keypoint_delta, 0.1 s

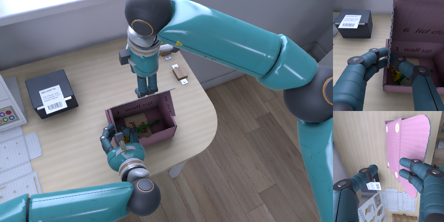R -14 490 344, -6 98 16, 39 17 -90, 39, tips 0 -28 146, 12 28 147, -12 27 146. L -73 634 269, -35 47 81, 92 0 40, 0, tips 0 7 145, 12 -6 146, -12 -6 146. Base. Camera 746, 9 88 47, 99 -11 0

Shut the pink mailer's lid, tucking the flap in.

R508510480497498507500502499t500500500i500500500m500501500 L500500500500501500500501500t500480488i500519490m500517491 B500500500
